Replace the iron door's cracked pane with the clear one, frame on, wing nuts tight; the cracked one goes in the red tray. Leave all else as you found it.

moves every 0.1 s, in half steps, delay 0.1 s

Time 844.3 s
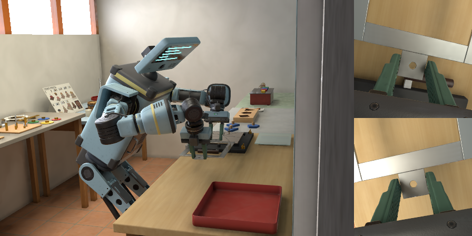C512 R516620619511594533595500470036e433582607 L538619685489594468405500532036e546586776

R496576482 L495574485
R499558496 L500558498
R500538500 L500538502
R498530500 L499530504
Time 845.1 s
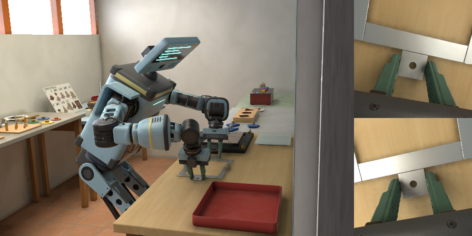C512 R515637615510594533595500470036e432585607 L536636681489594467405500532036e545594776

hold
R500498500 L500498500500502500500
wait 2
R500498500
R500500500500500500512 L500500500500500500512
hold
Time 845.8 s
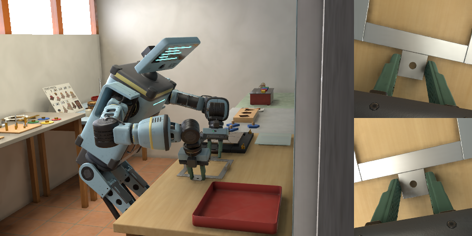C512 R515637615510594533595500470041e432585607 L537635681489594467405500532041e545594776

hold
hold
hold
R500482500 L500484502
R500454500 L500460502
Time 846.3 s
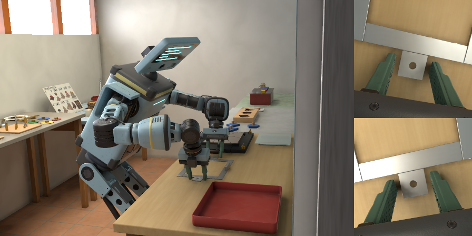C512 R515636615510594533595500470048e432585607 L537634681488594467405499532048e545593776

R505430515495500497500 L505436513501498496500
R511418534491500496532 L508424529503498493532
R521434561486502493500 L518436556504498489500
R530464586480504490500 L527460580505498483500
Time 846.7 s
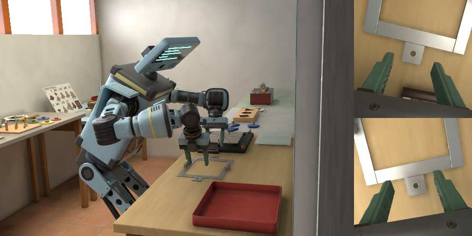C512 R517621622514595527595495469071e433583607 L539620687494595468405504531068e548585780

R535484599477504488500 L534480595506496480500
R537486600477502488500 L535486597506496480500
R535488599478502490500e565504507 L533488597507498482500
R535492601480502492500 L533490597507498484500
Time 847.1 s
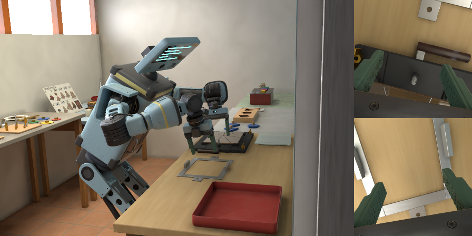C512 R525617644522597509593481469080e444584608 L546616708509596472406517529080e553582798

R533494601485502495500 L533492599507496486500
R534496603487502499500 L531494600508498490500
R532498604490502500500 L529498600507498496500
R532502604495500503500 L529502600508498500500
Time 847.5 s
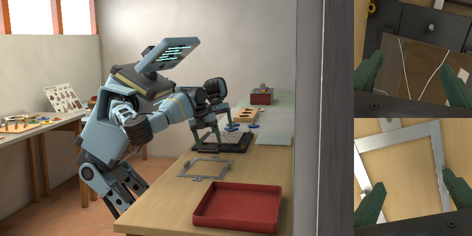C512 R533616666525597498592476470080e466586614 L554615729517596477407523528080e554580817

R530506604498500509500 L527506601511500504500
R530508606502500512500e595482562 L527508599512500508500
R530510606505500513500e585474564 L527510599511500512500
R528510606507500515500e578490570 L525512599509500514500
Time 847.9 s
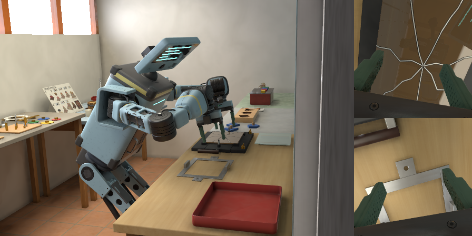C512 R540618688517598498594483470080e487584627 L560617751512598484406516529080e550581835

R527514609510498516500e574504579 L525514599510500516500
R528514606510498518500 L524514597512500516500
R525512591510498516500 L520512584511500514500
R519508572506500511500 L516508566508500511500
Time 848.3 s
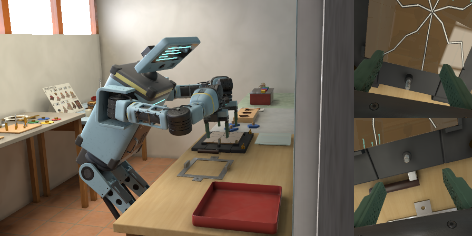C512 R546620711504600504596497470080e502585645 L565620771501600492405503530080e544581849

R511504543503500505500 L508504539
R503502516 L503502514
R500500500502500500500 L500500500
hold
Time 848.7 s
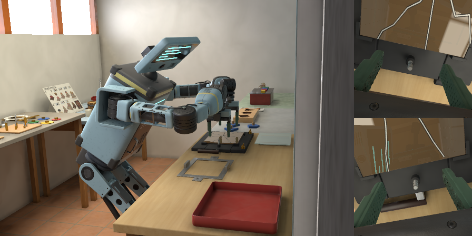C512 R547621716502600506596500470080e505585649 L566620777499600493405501531080e543582852

hold
hold
R500518500 L500518500500500502500
R500536498500502500500 L500534502
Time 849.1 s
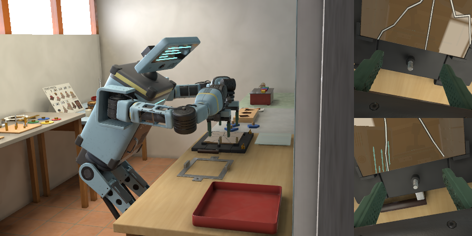C512 R547622716502600506596500470080e505586649 L566621777498600493405500530080e543582852

R500540498 L502538502
R500534498 L500532502
R500528498 L500528500
R500524500 L500522500
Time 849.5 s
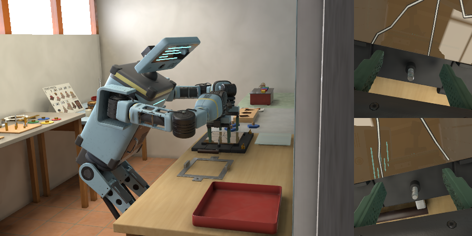C512 R547630716502600506595500470080e504590648 L567629777498600494405500530080e542585853

L500512500
R500504500
hold
hold
R501500506 L498500492
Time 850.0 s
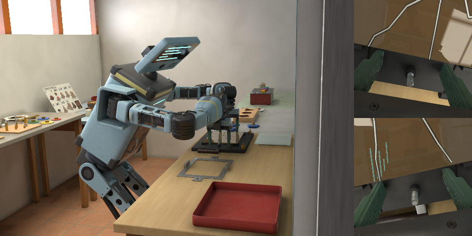C512 R547632716502600506595500470080e503591648 L567630777498600494405500530080e542586853

R504500511 L497500486
R506500517 L494500483
R506498519 L494498479e509494486
R506492521 L493492477
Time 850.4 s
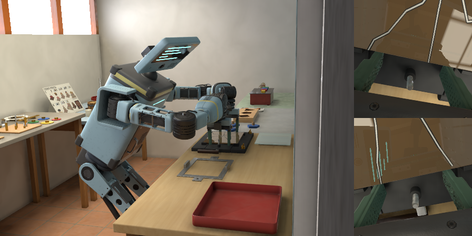C512 R547632717501600505596501470080e505590650 L566630776498600495405500530080e543585851

R506482521 L492484479
R504468522 L492470479
R504458522 L491458477
R504452522 L491452477
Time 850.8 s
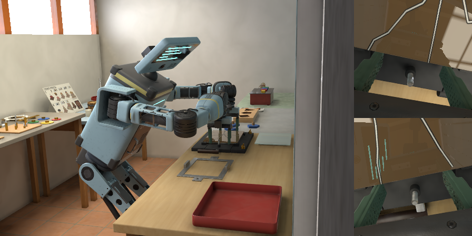C512 R547628717500600503596501471080e506588651 L566626775499600497405500530080e544583850

R504450522 L492454479
R504466522 L492470479
R504484522 L492486479
hold
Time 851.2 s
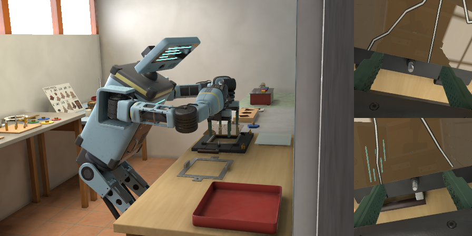C512 R547621717500600503596501471080e506584652 L566619776499600497405500530080e544581849

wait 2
B500499500
B500497500
B501494500
B501491500
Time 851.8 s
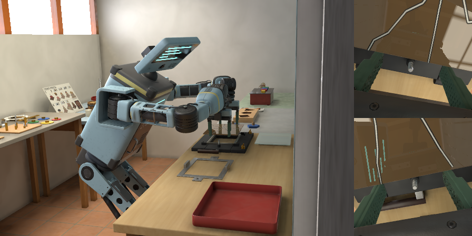C512 R547621716500600503596501471080e506584650 L566619775499600497405500530080e544581848

B502488500
L491496477 B502486500
B502484500
B502482500
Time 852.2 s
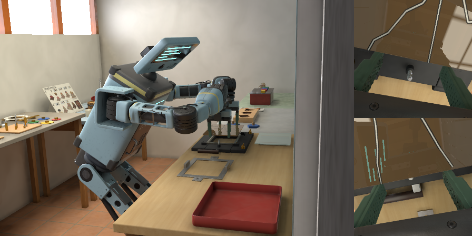C512 R546621711500600503596501471080e505584645 L565619769499600497405500530080e543581842

B503480500
B503478500
B503476500
B503474500
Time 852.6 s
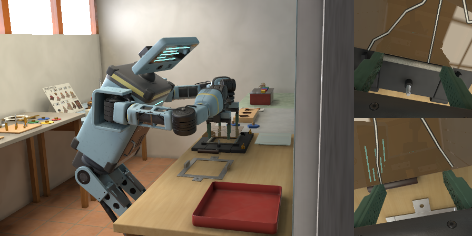C512 R545621702500600503596501471080e503584635 L564619760499600497405500530080e541581833

B504472499
B504470499
B504468500
B505467500
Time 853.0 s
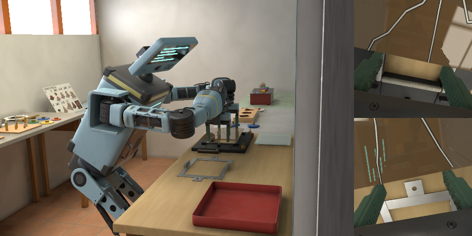C512 R543621689500600503596501471080e501584622 L562619748499600497405500530080e539581820

B505466500
B505464500
B505463500
B505462500
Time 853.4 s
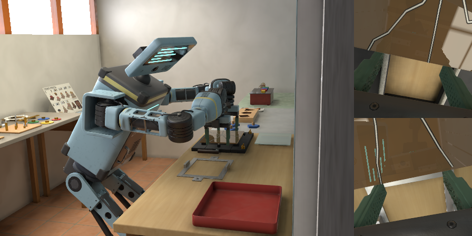C512 R540621674500600502596501471080e498584607 L559619733499600497405500530080e537581804

B505462500
B505461500
B505460499
B505460499
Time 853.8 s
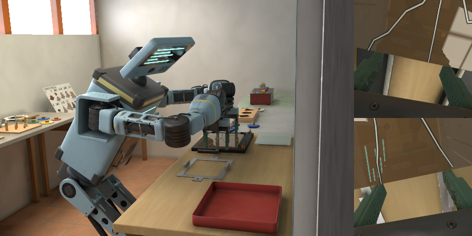C512 R537621657500600502596501471080e495584590 L556619716499600497405500530080e534581787

B505460500
B505460500
B506460500
B506460500
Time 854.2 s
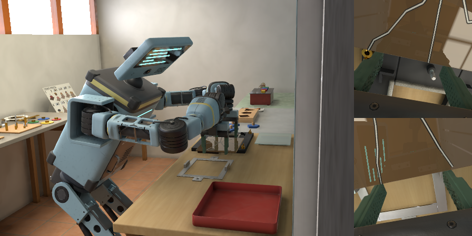C512 R534621640500600502596501470080e492584572 L553619698499600497405500531080e531581770

B505461500
B505462500
B505462500
B505463500
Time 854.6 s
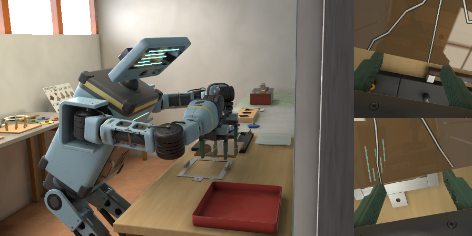C512 R531621623500600503596501470080e489584555 L550619681499600497405500531080e528581753

B505464499
B505466499
B504467500
B504468500
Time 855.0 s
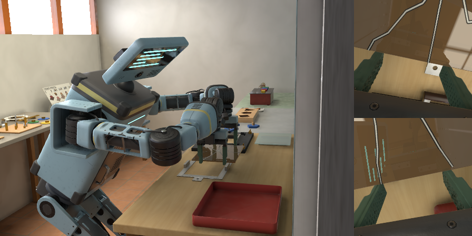C512 R528621607500600503595501470080e486584540 L547619666499600497405500531080e525581738

B504469500
B504471500
B503473500
B503476500
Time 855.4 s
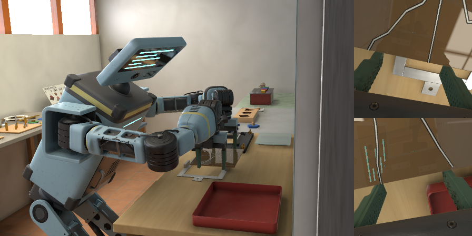C512 R526621594500600503595501470080e484584528 L545619652499600497405500531080e523581725

B503478500
B503479500
B503481500
B502484500
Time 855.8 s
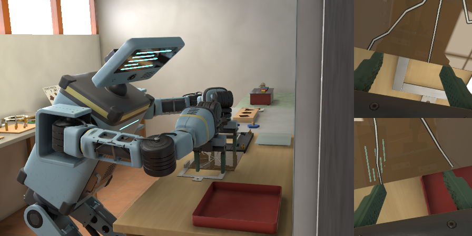C512 R524621585500600503595501470080e482584518 L543619643499600497405500531080e521581716

B502486500
B501489500
B501491500
B501494499
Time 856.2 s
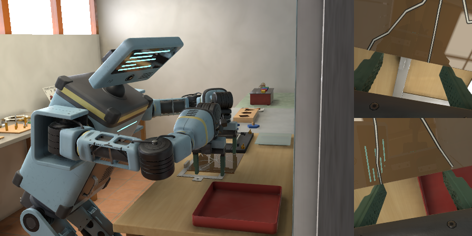C512 R523621579500600503595501470080e481584513 L542619637499600497405500531080e520581711

B501496500
hold
hold
hold
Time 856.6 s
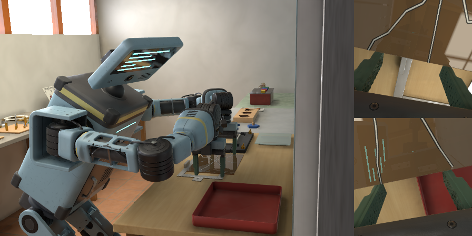C512 R523621577500600503595501470080e481584512 L542619636499600497405500531080e520581710

R512496498e492486483 L498498449
R518496470e482480465 L504500420
R523498444e474490454 L508500392
R526498431 L512500379
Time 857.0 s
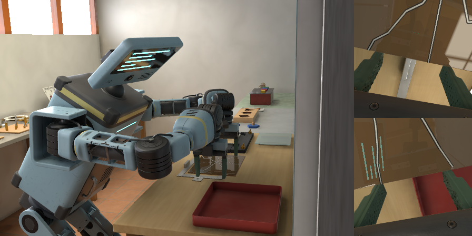C512 R524621570500600502595501470080e477581506 L544620628499600498405500531080e524581700

R529498424 L515500374490498502500
R529498422509502494500 L515498374
R527498423 L514498372
R529498422509502494500 L515500374
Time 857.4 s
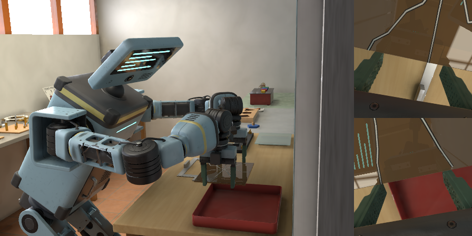C512 R529622548500600503595501470080e470581496 L548620607498600498405499531080e529581678

R529500422 L515500374
R529500422 L515498374
R529498422 L515498376
R528498427 L514498381
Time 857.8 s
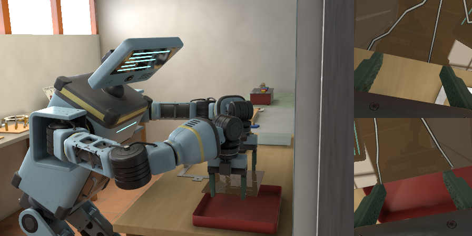C512 R534623526500600503595501470080e464581490 L553621584498600498405499531080e528579655

R523498442 L511496396
R519498461 L505496417
R512496489 L499496445
hold
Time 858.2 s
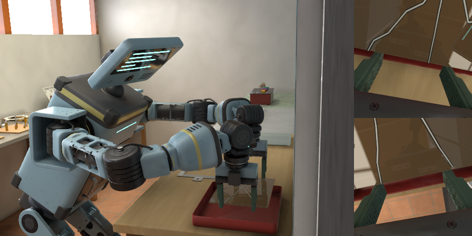C512 R537623511500600504595501469080e463581488 L556622568497600497405498532080e523577639

R507494523 L492494479492496500500
L492494479
hold
R503496524 L490496480
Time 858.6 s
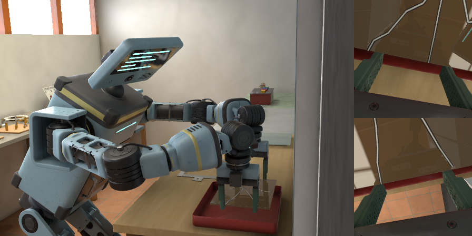C512 R537623510501600504595501469080e463581488 L556622568498600497405499532080e523577638

R494506530505498497500 L475506487492494500500
R481518537505496497500 L460518494492492502500
R485530536 L463532491
R498538529 L478540484
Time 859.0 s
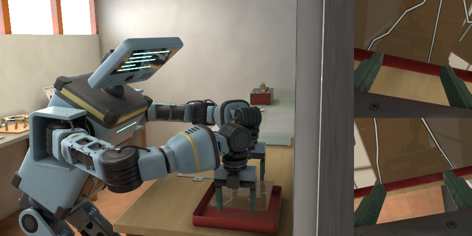C512 R534626512501600503596500470080e460583486 L552625570498600497405499531080e525580643

R505540525 L488540480
R507532523 L492530479
R505524523 L490522480
R505518523 L490518480
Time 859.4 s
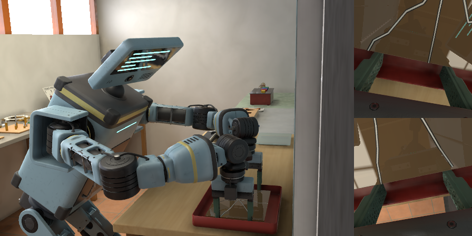C512 R534635512501600503596500471080e459587487 L552634570498600497405499530080e525584644

R505510523 L490510480
hold
L490500480492496502500
hold
hold
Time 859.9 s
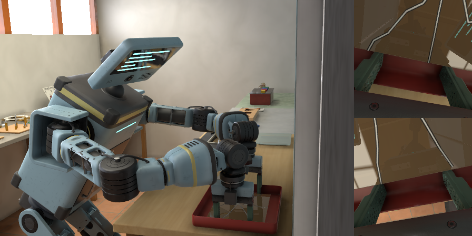C512 R534637512501600503596500471080e459587487 L552635570498600497405499530080e525585644

R504502518 L493500485
R502502512 L494500491
R501502506 L495500497
R500498502 L496498501
R500480500 L498478500
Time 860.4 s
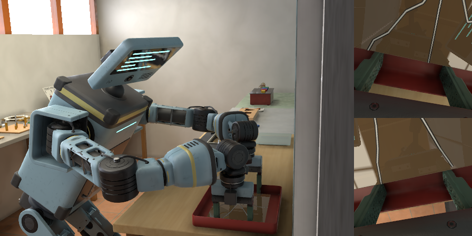C512 R534637512501600505596500471080e459588486 L552635571498600495404499530080e525585646

R500454500 L500454500
R500434500 L500434500
R498428500501500496500 L500426500497498496500
R494432501494500483500 L496432503488500484500
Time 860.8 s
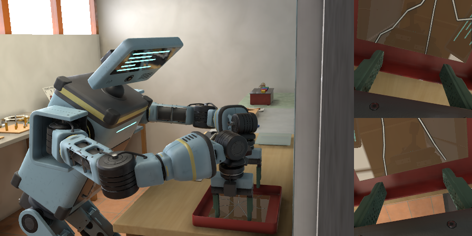C512 R534626512502600506596500471080e459583486 L551625571498600493404500528080e526579647

R488442502485502466500e456476466 L491442508477500470500
R485456505483502457500e440484459 L488454513470498463500
R483468506483500459500 L488466513470500465500
R488484502490500471500 L491484506481500477500
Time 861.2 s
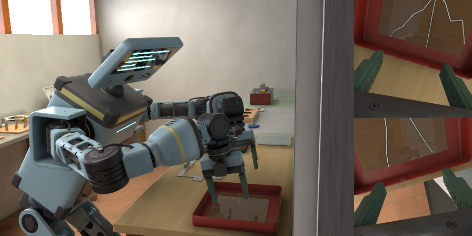C512 R531615513528596496592472472080e448579478 L550613573520595476407526525080e529577663

L496496501492500491500
hold
R502500500
hold
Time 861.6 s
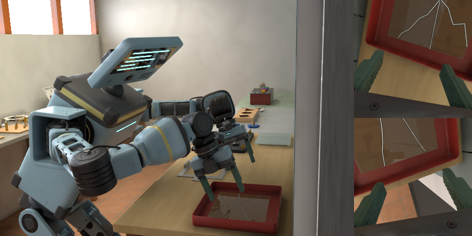C512 R531613513536593493589464473080e446579477 L549612573527592470409534523080e529578665

hold
B500503500
B500505500
B500508500
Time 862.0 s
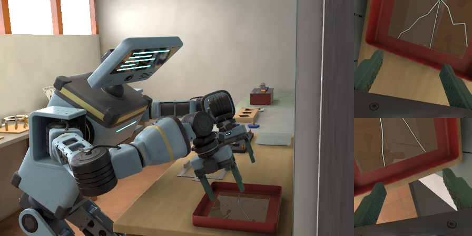C512 R531613514536593493589464473080e446579478 L549612574527592470409534523080e530578666

B500510500
B500513500
B500515500
B500517500
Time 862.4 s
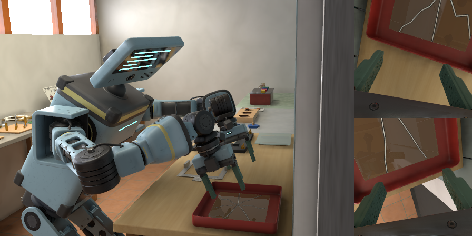C512 R532613518536593493589464473080e448579483 L551612578527592470409534523080e531578671

B500519500
B500521500
B500523499
B500525499
